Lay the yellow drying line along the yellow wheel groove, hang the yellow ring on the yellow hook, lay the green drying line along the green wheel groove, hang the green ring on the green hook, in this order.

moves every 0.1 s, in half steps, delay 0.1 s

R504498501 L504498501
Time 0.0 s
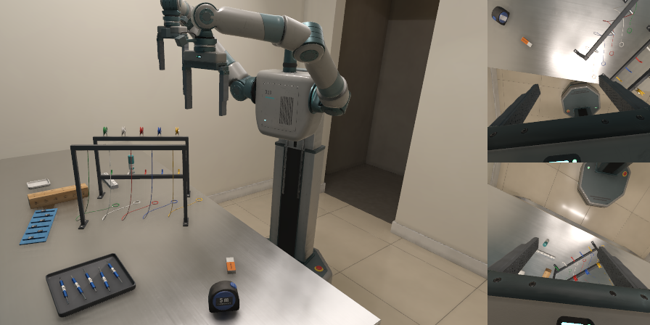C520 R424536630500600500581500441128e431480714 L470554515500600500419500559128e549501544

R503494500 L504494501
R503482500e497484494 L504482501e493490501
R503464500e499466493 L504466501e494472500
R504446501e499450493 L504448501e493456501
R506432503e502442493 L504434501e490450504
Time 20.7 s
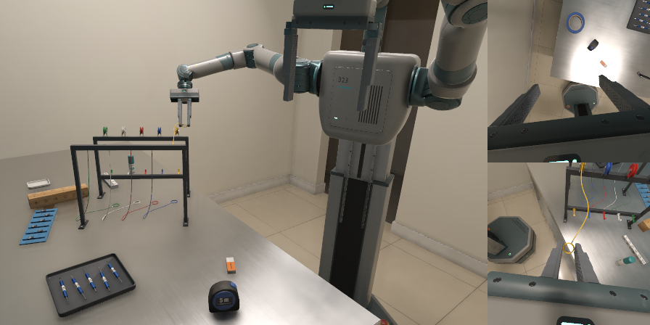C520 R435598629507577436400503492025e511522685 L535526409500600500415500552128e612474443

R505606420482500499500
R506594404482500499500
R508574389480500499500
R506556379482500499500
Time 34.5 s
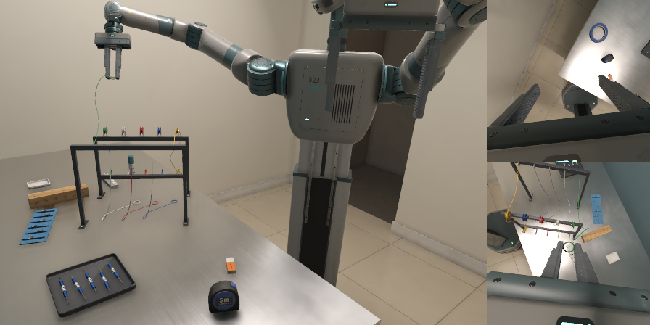C520 R371542599505588453401500488024e450500645 L552526392500600500403500525128e615474447

R496574608482500498500
R500590591484500498500
R502594577486500498500
R505580557490500499500
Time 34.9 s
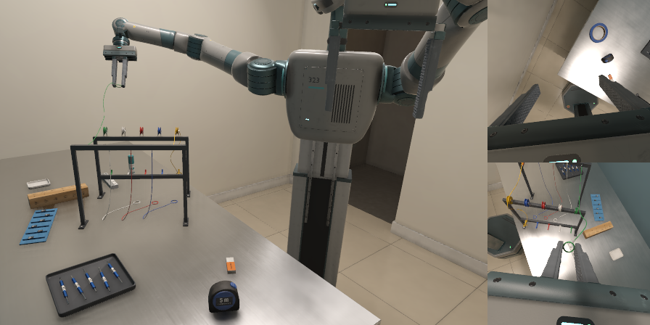C520 R371554616506582443401500489024e450512649 L552526392500600500403500525128e615474447

R505558541494500499500
R503532523
hold
R503502504
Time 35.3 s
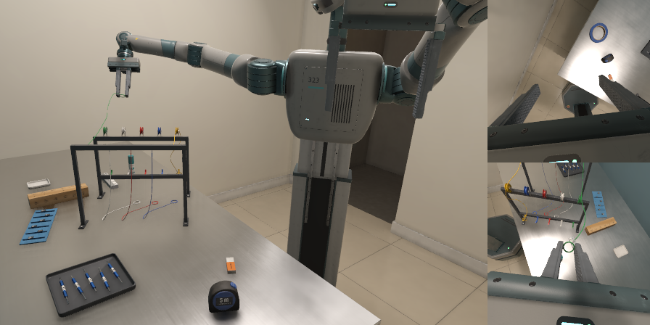C520 R371563623507580440401500489024e450520651 L552526392500600500403500525128e615474447

hold
hold
R501514506
R499534508
R499558510
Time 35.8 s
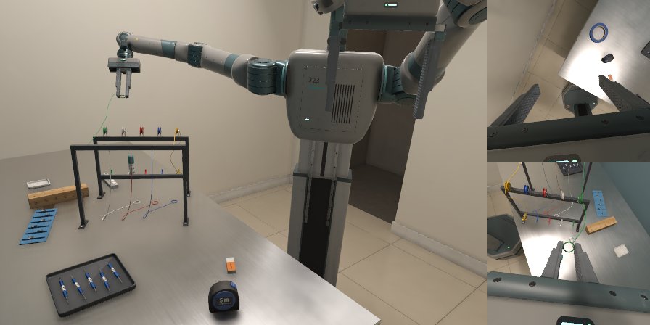C520 R371564623507580440401500488024e450520651 L552526392500600500403500525128e615474447

R498574512
R499584510
R501588506
R502598498498500500500
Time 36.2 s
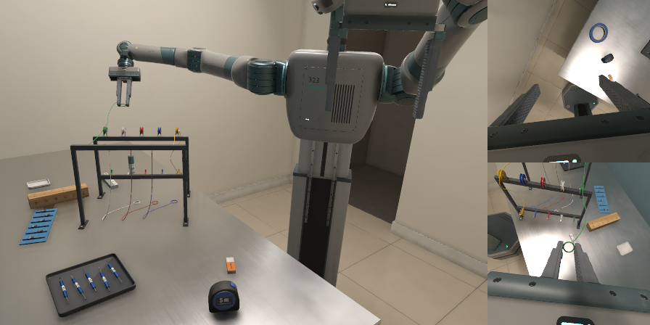C520 R370575624507580440401500488024e449526651 L552526392500600500403500525128e615474447

R503608490494500499500
R502620482492500499500
R501626474490500499500
R501624458488500500500
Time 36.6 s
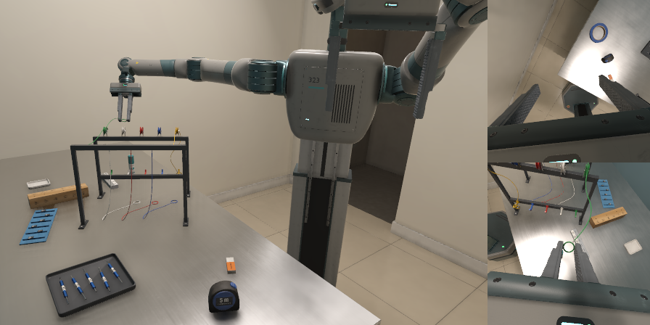C520 R370593623508578438401500488024e449537650 L552526392500600500403500525128e615474447

R503618442486500500500
R504606420482500500500
R506594404480500497500e494592469
R504576390480498501500e494586469
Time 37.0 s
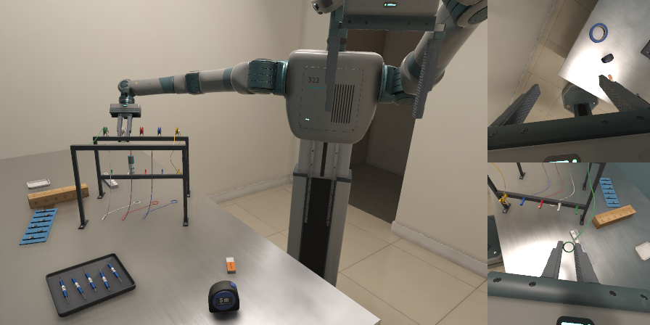C520 R370611616508573433401500488024e448551647 L551526392500600500403500526128e615474447

R503558381479494505500e496578467
R502534377482490512500e496564471
R501518381484488514500e493552473
R501508399488488513500
